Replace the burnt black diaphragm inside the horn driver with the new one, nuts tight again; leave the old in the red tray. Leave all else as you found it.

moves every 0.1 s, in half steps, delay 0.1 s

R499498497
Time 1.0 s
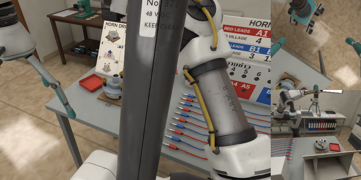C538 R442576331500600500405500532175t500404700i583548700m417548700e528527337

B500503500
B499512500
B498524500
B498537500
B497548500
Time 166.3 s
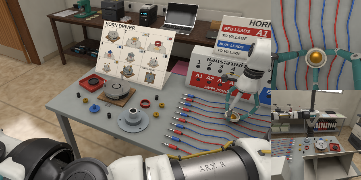C538 R605632381500600500577500564052t500468699i529516699m471516699e574574297

R449402516
R427408522500502500500
R412424527e491466527
R407440529
R407454529500502500500
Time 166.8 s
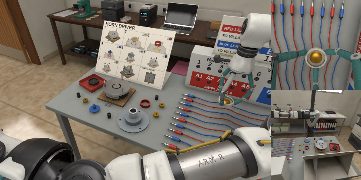C538 R591615385500600500578500563052t500468699i529516699m471516699e572567301

R407466529
R407474529500502500500
R407478529m515493497
R407482529499502502500
R407486529
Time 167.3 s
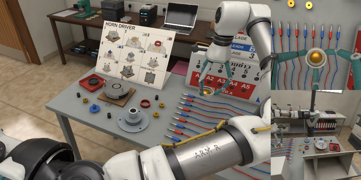C538 R571609392501600500579499562052t500468699i529516699m472517699e570563307

R408490527e489490535
R407492529500502500500e487484534
R408492527
R407494529
R407496529
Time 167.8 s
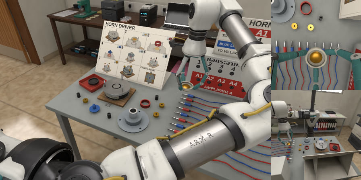C538 R551608398501600500580500561052t500468699i529516699m472517699e567560314

R407496529
R407498529499502502500t500508499m514492496
R408498530
R408498530501502503500e474486548
R408496527502502501500e473486547
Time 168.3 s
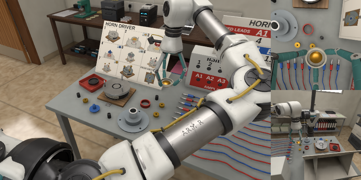C538 R532608405500600499580501560053t500468699i529516699m472516699e562558325

R408496527
R408496527
R408498530502502501500
R408498527
R408498527
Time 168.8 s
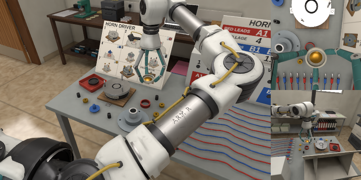C538 R512608411500600500581500559053t500468699i529516699m472516699e555555335

R407500529500502500500e456488551
R408502530
R407504529
R408512527
R409522528502502501500
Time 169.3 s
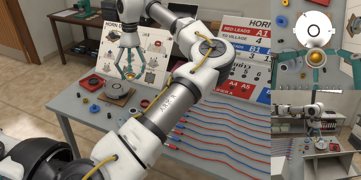C538 R493609418500600500582500558053t500468699i529516699m472516699e544552347

R418538526
R430550521
R451558513500502500500
R473554507
R488536500
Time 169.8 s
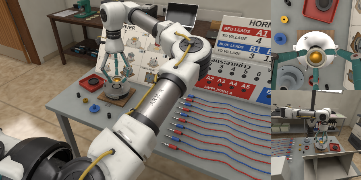C538 R480620422500600500582500557053t500468699i529516699m472516699e538556355

R497516498
hold
hold
R498502499
R498506499
R498510499e503504499
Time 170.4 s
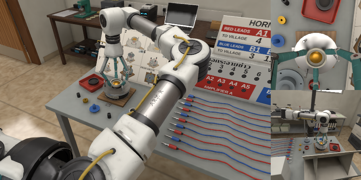C538 R479622422500600500582500557053t500468699i529516699m472516699e538558355

R498510499
R498510499m514491496
R497510498
R497508498
hold
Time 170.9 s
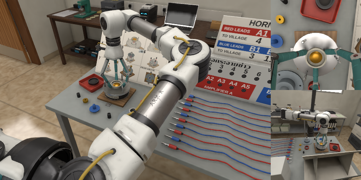C538 R479625422500600500582500557052t500467699i529516699m472515699e538558355

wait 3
Rt500504499i493497498m507496498
Rt500501500i500500501m500500501
Rt500499500i501500500m499500500
Rt500498500i502501500m499501500
Rt500498500i502501500m498501500
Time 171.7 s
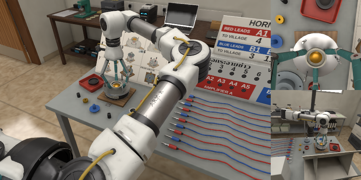C538 R479625422500600500582500557056t500465699i530516699m470516699e538558355

R498500499t500497500i503502500
Rt500496500i505504500m495504500
Rt500496500i505504500m494504500
Ri505503500m494505500
Ri503502501
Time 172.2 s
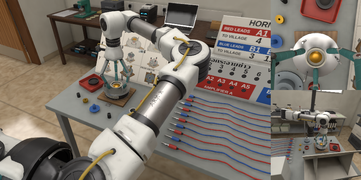C538 R479625422500600500582500557068t500460699i535520699m465520699e538558355

R498490499i503502501m497503501
R498474499
R498448499i501501500m501500500
R498422496i498499500m503498500
R517416487500502500500
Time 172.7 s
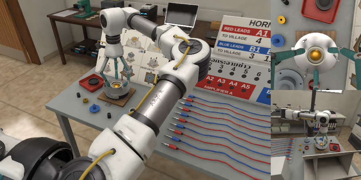C538 R480618422500600500582500557070t500460699i537521700m464522699e538556355

R551432469500504500500
R583458454500506500500i499499500e558490441
R601482443500506500500e571502430
R604504441498506499500e575516424
R603520440498506499500e573524423
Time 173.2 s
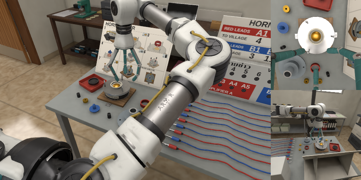C538 R496610413500600501584500554068t500460699i535520700m465520700e549553343

R596540443498506499500
R585560450498506499500
R564578463
R539588477500504500500
R517584487
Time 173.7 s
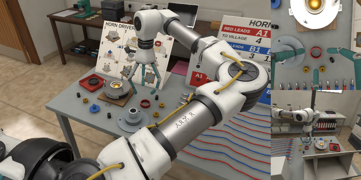C538 R513623404500600500586500550068t500460699i535520700m465520700e561562329

R503574495
R498552499
R496528500
hold
hold
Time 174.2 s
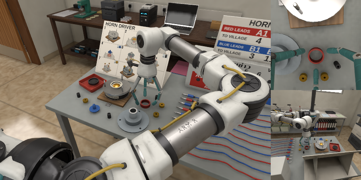C538 R514634403500600500587500550068t500460699i535520700m465520700e563567329

hold
R498510499500502500500e500502500
R498520499
R498520499
hold
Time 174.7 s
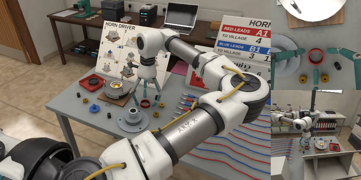C538 R514637403500600500587500549068t500460699i535520700m465520700e563567329

hold
hold
hold
Rt500505500i495497500m505497500
Rt500511500i490494500m510494500
Rt500512500i489494500m510494500
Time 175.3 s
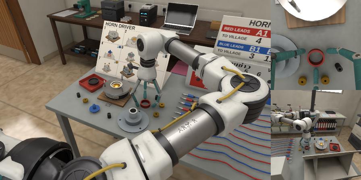C538 R514638403500600500587500549056t500466699i530517700m470518700e563567329

Rt500502500i497498499m503498499
Rt500506499i491495498m508495498
Rt500507498i491495497m509494497
Rm509495498
Rt500506499
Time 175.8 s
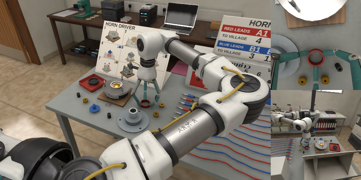C538 R514638403500600500587500549044t500472699i524514699m475514699e563567329

R498488499
R498470499i492495498m509495498
R493442500501498498500
R486418504501496498500
R471402513498494499500
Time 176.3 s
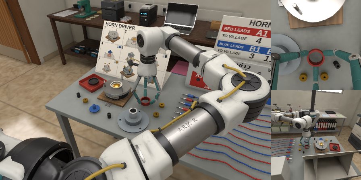C538 R513628404500600501587500550044t500472699i524514699m475514699e562564329

R454398524498494499500e461450539
R434408533
R424428539500496500500
R418450540500496500500
R417468542
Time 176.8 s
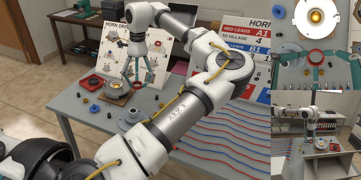C538 R501613411500600500585500553044t500472699i524514699m475514699e552555339

R417480542501496498500
R417490542500496500500
R421504539502496501500
R425522537502496501500e450504549
R442538528
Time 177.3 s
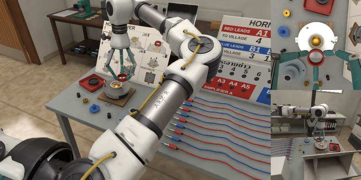C538 R484612420500600499583500555044t500472699i524514699m475514699e540553352

R462548517500496500500
R483544506
hold
R497508498
R497498498503500499500
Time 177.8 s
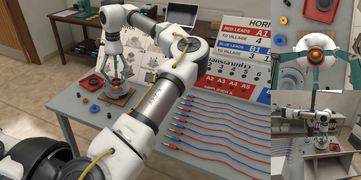C538 R479619422500600499582501557044t500472699i524514699m475514699e537556355

hold
hold
hold
R501500498506500513500
R502504497510500522500
R505508496510500522500
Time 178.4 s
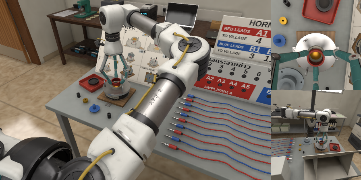C538 R479620422495600503582503557044t500472699i524514699m475514699e541558353

R502508497
R498506499
R497502498
R499500497
R499500497
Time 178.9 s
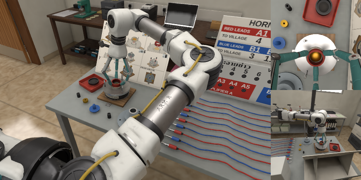C538 R479621422489599505582506557044t500472699i524514699m475514699e544560351

R498502499497500494500
R493504500494500487500
R490504501491500483500
R489504503492500482500i493495498m509496498
R493502500
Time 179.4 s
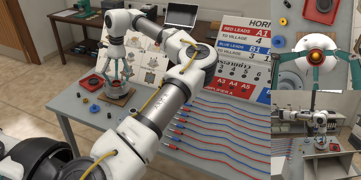C538 R479622422496600501582503557044t500472699i524514699m475514699e539558354

R496500500
R498498499499500497500
R498498499
hold
Rt500504499i494497499m506497499
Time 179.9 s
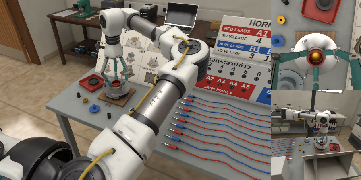C538 R479623422500600500582500557044t500472699i524513699m476515699e537557356

Rt500501500i498499500m502499500
Rt500499500i501500500m499500500
Rt500499500i501500500m499501500
Rt500498500i502501500m498501500
Rt500498500i502501500m498501500
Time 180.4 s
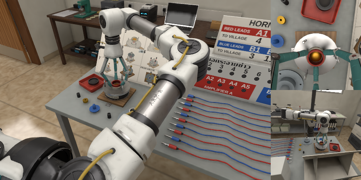C538 R479623422500600500582500557047t500470699i526514699m474516699e537557356

Rt500496500i504502500m496502500
Rt500496500i503502500
Ri502502500
hold
R498496499i501501500m499500500
R498480499
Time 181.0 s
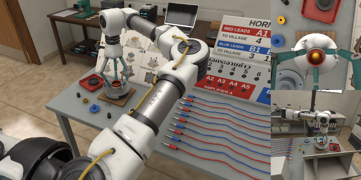C538 R479623422500600500582500557057t500465699i530517699m470518699e538557356

R497460498
R493434496
R488420488e487466495
R467436462e493466489
R443464432e502476485
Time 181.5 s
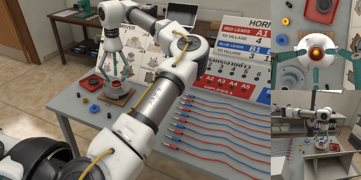C538 R478612422500600500582500557057t500465699i531517699m470518699e536552354

R423496410500500500500e504486489
R419512406
R422530408
R428546413
R442562429
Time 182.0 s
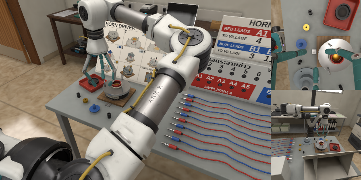C538 R462614402501600501582499557057t500465699i531517699m470518699e536549353

R456574449e502526513
R473572470e505530512
R486562485e506530510
R494538494e506522506
R497518498
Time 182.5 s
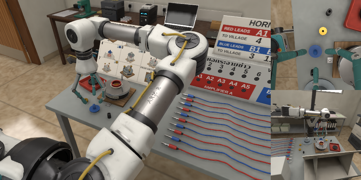C538 R456628395500600500582500557057t500465699i531517699m470518699e536554356

hold
hold
hold
R498508499
R498516499
R498524499
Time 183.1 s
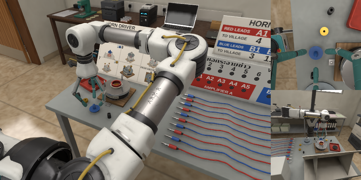C538 R456630395500600500582500557057t500465699i531517699m470518699e536555356

R498524499
R497524498
R497524498
R497516498
hold
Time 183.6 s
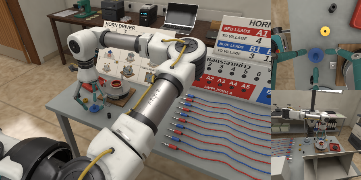C538 R456635395500600500582500557057t500465699i531517699m470518699e536558357

R497500501
hold
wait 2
Rt500502500i498499500m502499500
Rt500508500i493496500m507496500
Rt500511500i490494500m510494500
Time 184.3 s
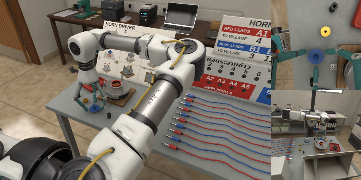C538 R456636395500600500582500557055t500466699i530517699m471517699e536558357

Rt500511500i490494500m510494500
Rt500511500i490494500m510494500
Rt500511500i490495500m510494500
Rt500502500i499500500m501499500
Rt500504499i494497498m506497498
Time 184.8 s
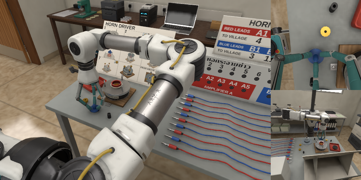C538 R456636395500600500582500557017t500485699i513508699m487507699e536558357

Rt500502500i498499500m502499500
Rt500504501i497498501
Rt500499500i501500500m499500500
Rt500503498i495497498m505497498
Rt500507496i489494495m510494496
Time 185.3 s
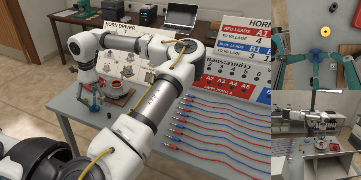C538 R456636395500600500582500557014t500486699i512507699m488507699e536558357

Rt500508497m510494496
R498494499t500508498i490494496m510494496
R498478499
R500458500t500507498
R507432509
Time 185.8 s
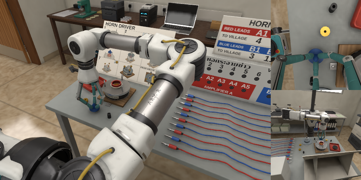C538 R456633395500600500582500557012t500488698i510506698m489506698e536557357

R517414522e503468483
R536410545e504468481
R551416563
R567436579
R574456588
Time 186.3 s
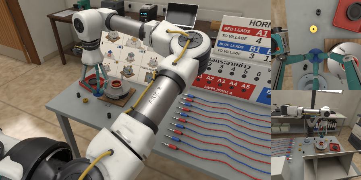C538 R466615407500600500582500557012t500488698i510506698m489506698e537551353

R574474588
R567488579
R551502560
R536512545
R518512525
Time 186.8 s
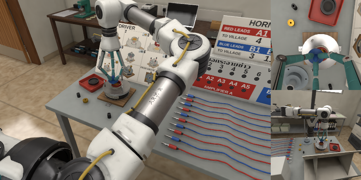C538 R478614421500600499582501557012t500488698i510506698m489506698e537554355

hold
hold
hold
R498502499
R498508499e502504501
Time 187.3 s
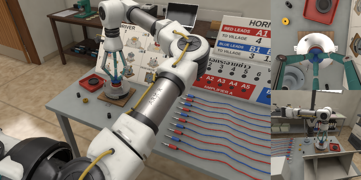C538 R479616422500600500582500557012t500488698i510506698m489506698e537555355

R499512497e503502499
R498512499
R498512499
R497512498
R498510499i491493497
